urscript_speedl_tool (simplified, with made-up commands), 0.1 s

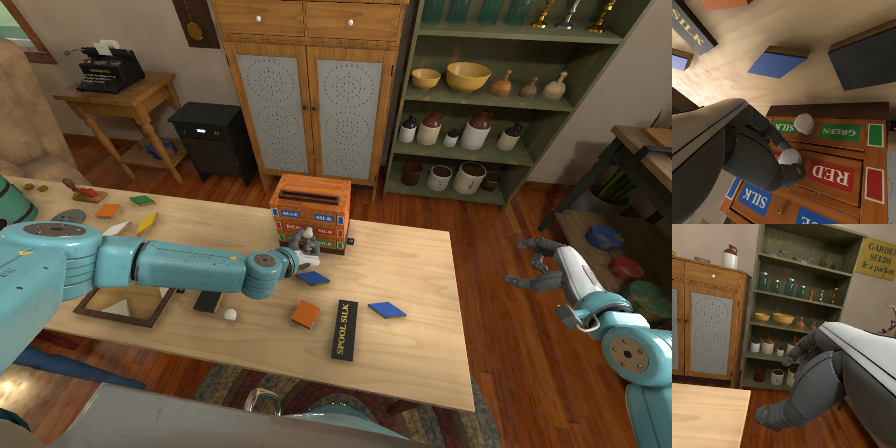R 368 449 278, -35 74 57, 48 -38 79, 41, tips 15 8 124, 15 85 125, 6 43 74. L -76 543 417, 2 15 99, -70 -71 12, 11, tips 19 -29 124, 16 -66 125, 7 -45 63. Base. Camera 651, 0 76 64, 100 0 0

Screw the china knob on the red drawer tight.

right: speedl(in_tool([0.000, 0.000, 0.000, 0.00, 0.00, 0.00]), a=5)
right: rq_move(145)
right: set_thumb([0.000, 0.000, 0.000])
right: set_index([0.000, 0.000, 0.000])
right: set_middle([0.000, 0.000, 0.000])
left: speedl(in_tool([0.007, 0.000, -0.035, 0.00, 0.00, 0.00]), a=5)
left: rq_move(221)
left: set_thumb([-0.004, 0.013, 0.002])
left: set_index([-0.003, -0.016, 0.000])
left: set_middle([0.000, 0.000, 0.000])
set_base([0.000, 0.000, 0.00])
